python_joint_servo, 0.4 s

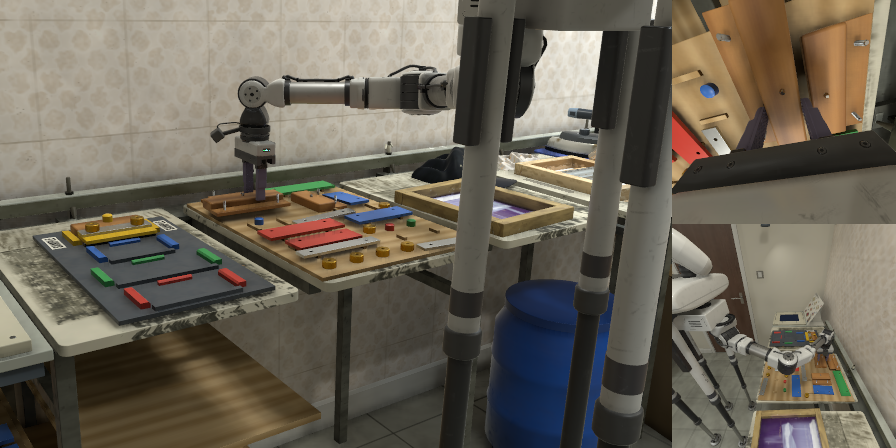R joints 28 81 -90 79 81 -88 -37, 825 122 50, 0 1 -100, 100 -4 0, 47. Torso joints 668. Base. Camera -613 927 478, 78 -56 -29, -58 -82 3
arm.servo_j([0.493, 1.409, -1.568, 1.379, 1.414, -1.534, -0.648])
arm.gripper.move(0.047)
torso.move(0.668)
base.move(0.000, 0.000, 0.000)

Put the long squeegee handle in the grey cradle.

arm.servo_j([0.455, 1.459, -1.536, 1.508, 1.459, -1.590, -0.495])
arm.gripper.move(0.038)
